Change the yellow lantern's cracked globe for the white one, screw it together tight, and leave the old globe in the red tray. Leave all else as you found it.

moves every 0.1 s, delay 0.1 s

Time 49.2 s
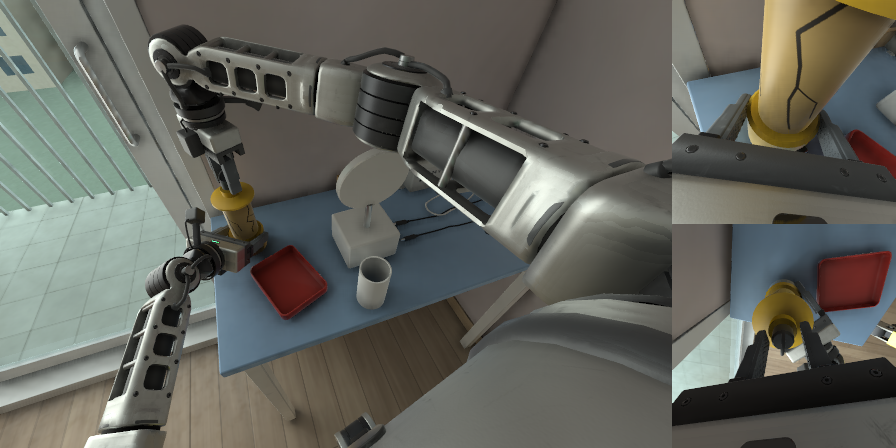C548 R452584349500600500573500431039e519535325 L452620352526544586596500471078e446596233 E470547

R500500499500550500500
R500499500500550500500
R501499500500550500500
R500500500500550500500
R500500500500550500500
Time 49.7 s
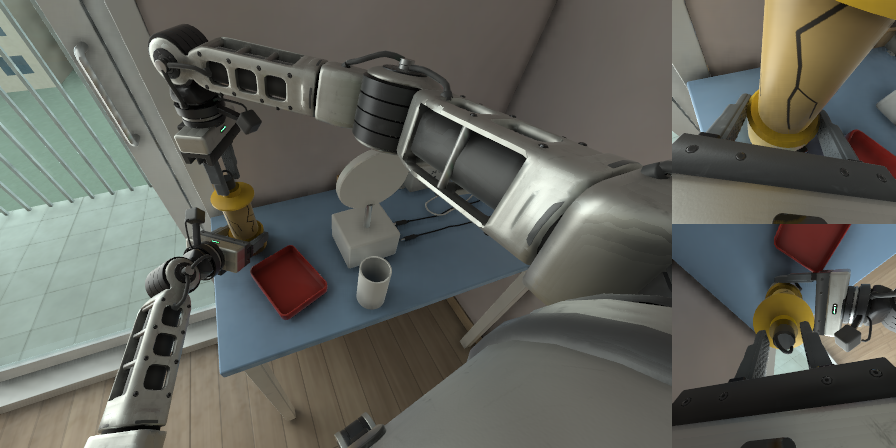C548 R452584349500600500485500401039e519536325 L452620352526544586596500471078e446596233 E470547

R500500499500551499500
R500500500500551499500
R500500500500547500500
R501500500500529500500
hold
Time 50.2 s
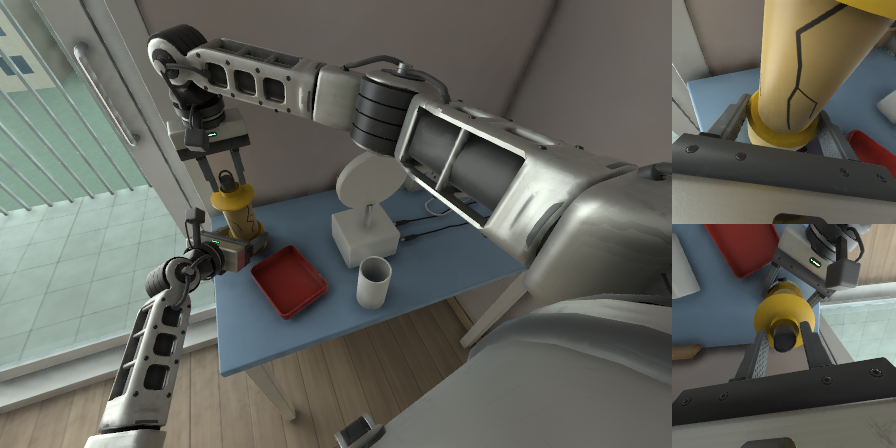C548 R452584349500600500407500463039e519537325 L452620352526544586596500471078e446596233 E470547

hold
R500499500500500500461
hold
R500500499
R500500499
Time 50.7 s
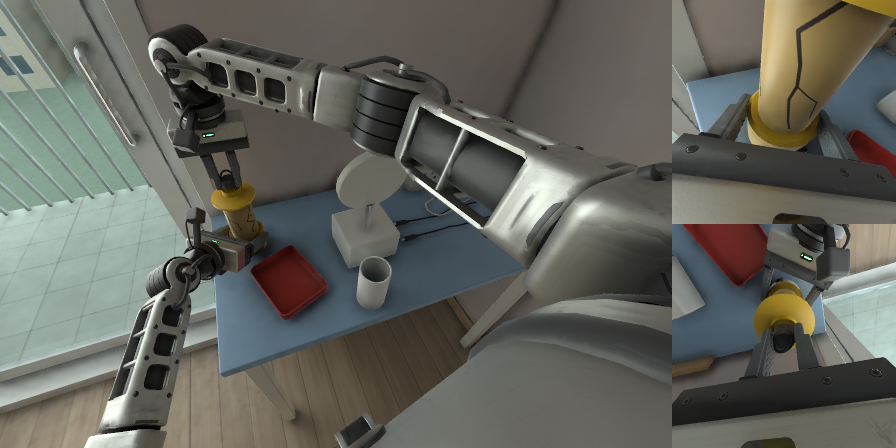C548 R452584350500600500404500471025e519537325 L452620352526544586596500471078e446596233 E470547

hold
hold
R500500500500478500500
R500500500500457500500
R500500500500451500500
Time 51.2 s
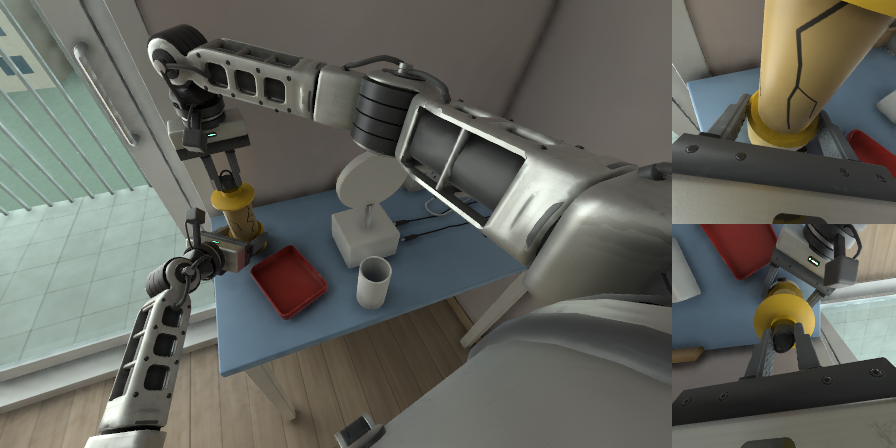C548 R452584349500600500409500458024e519537325 L452620352526544586596500471078e446596233 E470547

R500500500500450500500
R501500499500449500500
R501499499500450500500
R500500499500450500500
R500500499500450500500
